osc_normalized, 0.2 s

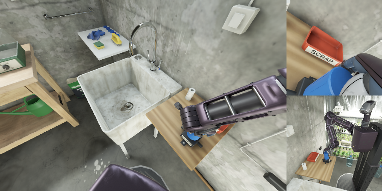R 393 -38 94, 0 0 -100, 79 -62 0, 47, tips 13 11 105, 18 71 105, 3 71 105, -11 64 102, -23 65 91. Base. Camera 113 43 548, 52 37 -77, 58 -82 0

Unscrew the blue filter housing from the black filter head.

[-0.006, 0.000, 0.002, 0.002, 0.004, 0.721, 0.18, -0.006, -0.048, 0.022, -0.002, 0.026, 0.006, 0.001, 0.009, 0.003, 0.006, -0.013, 0.000, 0.000, 0.000, 0.000, 0.000, 0.000, 0.000]
